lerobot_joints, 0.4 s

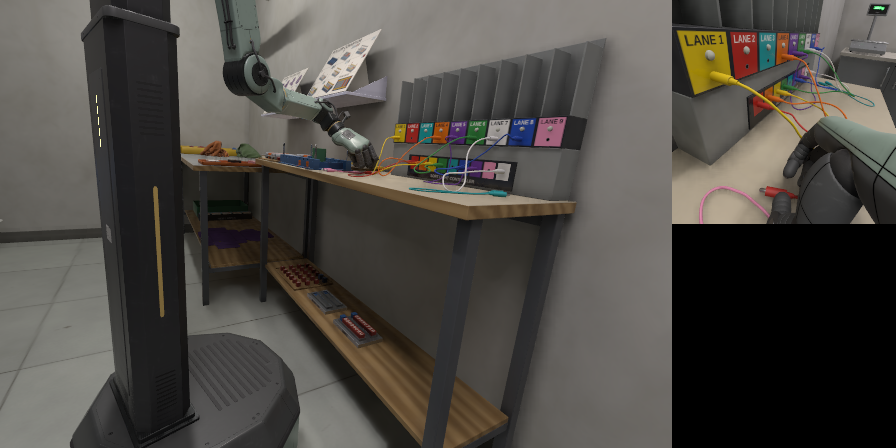R joints -13 6 83 -46 -79 125, 605 -46 869, 50 -6 -87, -12 -99 0, 10, tips 22 35 129, 24 77 131, 8 53 89, -14 48 80. Torso joints 792. Base. Camera -312 -827 934, 69 69 -23, 72 -69 7
{"j1.pos": -12.6, "j2.pos": 5.8, "j3.pos": 82.5, "j4.pos": -45.6, "j5.pos": -78.6, "j6.pos": 125.1, "grip.pos": 9, "thumb_x.pos": 22.1, "thumb_y.pos": 35.4, "thumb_z.pos": 128.8, "index_x.pos": 23.5, "index_y.pos": 76.8, "index_z.pos": 130.9, "middle_x.pos": 7.7, "middle_y.pos": 52.6, "middle_z.pos": 89.4, "ring_x.pos": -13.5, "ring_y.pos": 48.3, "ring_z.pos": 79.5, "t1.pos": 791.7, "forward.pos": 0.0, "left.pos": 0.0, "turn_left.pos": 0.0}

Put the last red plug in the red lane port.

{"j1.pos": -12.3, "j2.pos": 6.7, "j3.pos": 77.6, "j4.pos": -46.2, "j5.pos": -75.5, "j6.pos": 127.9, "grip.pos": 9, "thumb_x.pos": 22.4, "thumb_y.pos": 35.1, "thumb_z.pos": 128.9, "index_x.pos": 23.2, "index_y.pos": 77.3, "index_z.pos": 130.7, "middle_x.pos": 7.8, "middle_y.pos": 52.3, "middle_z.pos": 89.0, "ring_x.pos": -13.6, "ring_y.pos": 48.8, "ring_z.pos": 79.9, "t1.pos": 791.7, "forward.pos": 0.0, "left.pos": 0.0, "turn_left.pos": 0.0}
